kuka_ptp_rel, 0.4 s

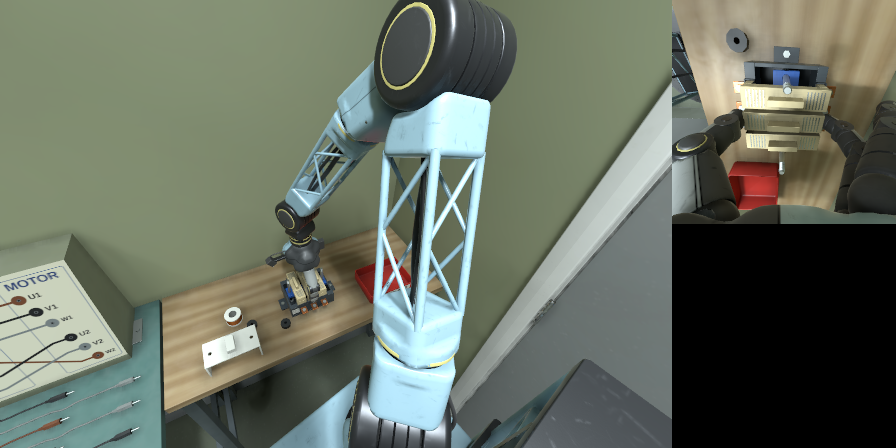R joints 49 24 42 133 -31 33 28, 510 -98 929, 0 0 -100, 98 -19 0, 99, tips 0 -63 176, 30 120 161, 0 60 178, -30 120 161. Torso joints 488. Camera 8 153 1648, 61 -44 -66, -59 -81 0

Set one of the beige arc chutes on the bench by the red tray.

PTP_REL {A1 1.31, A2 -1.18, A3 1.41, A4 -0.31, A5 1.79, A6 1.25, A7 -1.60}
GRIP(83.2)
SET_thumb({thumb_x 0.0, thumb_y 3.5, thumb_z -1.8})
SET_index({index_x 0.0, index_y -9.5, index_z 6.2})
SET_middle({middle_x 0.0, middle_y -2.6, middle_z -1.8})
SET_ring({ring_x 0.0, ring_y -9.6, ring_z 6.2})
